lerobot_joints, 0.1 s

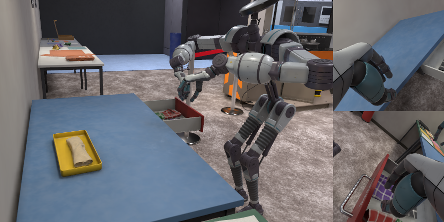R joints 86 81 -80 130 103 -46 -55, 463 -240 882, 7 6 -100, 0 100 6, 28, tips 21 34 153, 30 82 154, 6 82 154. L joints 103 70 -84 131 48 -50 49, 646 193 1007, 20 -9 -98, -88 42 -22, 28, tips 21 -34 154, 30 -82 154, 6 -82 155. Torso joints 451. Base. Camera 1310 1504 1433, -36 -87 -33, -93 37 4
{"right_j1.pos": 85.7, "right_j2.pos": 80.7, "right_j3.pos": -80.3, "right_j4.pos": 129.8, "right_j5.pos": 103.3, "right_j6.pos": -46.5, "right_j7.pos": -55.5, "right_grip.pos": 24, "right_thumb_x.pos": 21.4, "right_thumb_y.pos": 33.5, "right_thumb_z.pos": 152.8, "right_index_x.pos": 30.1, "right_index_y.pos": 82.3, "right_index_z.pos": 154.3, "right_middle_x.pos": 5.8, "right_middle_y.pos": 82.4, "right_middle_z.pos": 154.1, "left_j1.pos": 103.3, "left_j2.pos": 70.0, "left_j3.pos": -83.7, "left_j4.pos": 130.7, "left_j5.pos": 48.3, "left_j6.pos": -50.4, "left_j7.pos": 48.6, "left_grip.pos": 24, "left_thumb_x.pos": 21.2, "left_thumb_y.pos": -33.6, "left_thumb_z.pos": 153.6, "left_index_x.pos": 29.6, "left_index_y.pos": -82.3, "left_index_z.pos": 154.5, "left_middle_x.pos": 5.6, "left_middle_y.pos": -82.2, "left_middle_z.pos": 154.9, "t1.pos": 451.4, "forward.pos": 0.0, "left.pos": 0.0, "turn_left.pos": 0.0}

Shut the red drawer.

{"right_j1.pos": 83.5, "right_j2.pos": 85.7, "right_j3.pos": -80.7, "right_j4.pos": 132.2, "right_j5.pos": 103.0, "right_j6.pos": -43.9, "right_j7.pos": -59.8, "right_grip.pos": 24, "right_thumb_x.pos": 21.4, "right_thumb_y.pos": 33.6, "right_thumb_z.pos": 152.8, "right_index_x.pos": 30.0, "right_index_y.pos": 82.8, "right_index_z.pos": 154.0, "right_middle_x.pos": 5.8, "right_middle_y.pos": 82.2, "right_middle_z.pos": 154.1, "left_j1.pos": 103.4, "left_j2.pos": 70.0, "left_j3.pos": -83.7, "left_j4.pos": 130.7, "left_j5.pos": 48.3, "left_j6.pos": -50.5, "left_j7.pos": 48.6, "left_grip.pos": 24, "left_thumb_x.pos": 21.2, "left_thumb_y.pos": -33.7, "left_thumb_z.pos": 153.6, "left_index_x.pos": 29.5, "left_index_y.pos": -82.5, "left_index_z.pos": 155.1, "left_middle_x.pos": 5.6, "left_middle_y.pos": -82.6, "left_middle_z.pos": 154.7, "t1.pos": 451.4, "forward.pos": -0.1, "left.pos": 0.0, "turn_left.pos": 0.0}
